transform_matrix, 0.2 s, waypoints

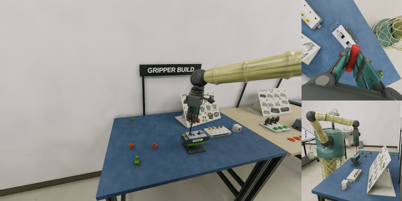R 636 -262 237, -1 0 -100, -71 71 0, 19. Base. Camera 143 -3 560, 92 -3 -39, -3 -100 0
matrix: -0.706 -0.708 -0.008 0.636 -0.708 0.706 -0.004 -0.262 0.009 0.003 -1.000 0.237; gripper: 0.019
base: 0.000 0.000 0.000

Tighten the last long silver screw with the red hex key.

matrix: -0.303 -0.953 -0.009 0.635 -0.953 0.303 0.003 -0.260 0.000 0.009 -1.000 0.236; gripper: 0.000
